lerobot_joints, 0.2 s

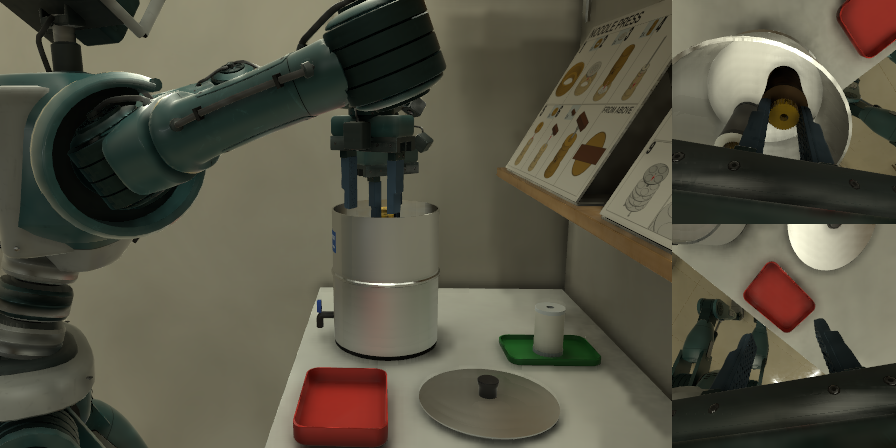R joints 121 56 -102 118 -68 94 -140, 377 -222 315, 0 1 -100, 35 -94 -1, 63. L joints 107 -5 -107 57 115 -85 145, 518 -63 257, 0 0 -100, -100 5 0, 29. Torso joints 384. Base. Camera -77 -875 448, 51 84 -20, 85 -52 -2
{"right_j1.pos": 120.9, "right_j2.pos": 55.7, "right_j3.pos": -102.0, "right_j4.pos": 117.5, "right_j5.pos": -68.3, "right_j6.pos": 94.2, "right_j7.pos": -139.6, "right_grip.pos": 57, "left_j1.pos": 107.5, "left_j2.pos": -5.3, "left_j3.pos": -107.3, "left_j4.pos": 56.7, "left_j5.pos": 115.1, "left_j6.pos": -84.7, "left_j7.pos": 145.4, "left_grip.pos": 26, "t1.pos": 383.6, "forward.pos": 0.0, "left.pos": 0.0, "turn_left.pos": 0.0}

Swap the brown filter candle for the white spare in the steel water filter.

{"right_j1.pos": 120.8, "right_j2.pos": 55.8, "right_j3.pos": -102.0, "right_j4.pos": 117.6, "right_j5.pos": -68.4, "right_j6.pos": 94.1, "right_j7.pos": -139.6, "right_grip.pos": 57, "left_j1.pos": 108.6, "left_j2.pos": -5.6, "left_j3.pos": -109.9, "left_j4.pos": 56.9, "left_j5.pos": 117.6, "left_j6.pos": -83.2, "left_j7.pos": 162.3, "left_grip.pos": 40, "t1.pos": 384.7, "forward.pos": 0.0, "left.pos": 0.0, "turn_left.pos": 0.0}
